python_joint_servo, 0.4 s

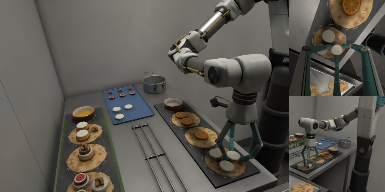R joints 51 11 -76 99 -128 99 83, 349 111 29, 0 0 -100, -100 6 0, 38, tips 0 -26 199, 22 12 199, -22 13 199. Torso joints 530. Base. Camera 757 447 499, -30 -84 -45, -93 37 -7
arm.servo_j([0.886, 0.191, -1.330, 1.721, -2.233, 1.729, 1.454])
arm.gripper.move(0.038)
arm.move_thumb(0.000, -0.026, 0.199)
arm.move_index(0.022, 0.012, 0.199)
arm.move_middle(-0.022, 0.013, 0.199)
torso.move(0.530)
base.move(0.000, 0.000, 0.000)

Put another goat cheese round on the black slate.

arm.servo_j([0.889, 0.190, -1.327, 1.721, -2.229, 1.733, 1.455])
arm.gripper.move(0.040)
arm.move_thumb(0.000, -0.027, 0.199)
arm.move_index(0.023, 0.013, 0.199)
arm.move_middle(-0.023, 0.014, 0.199)
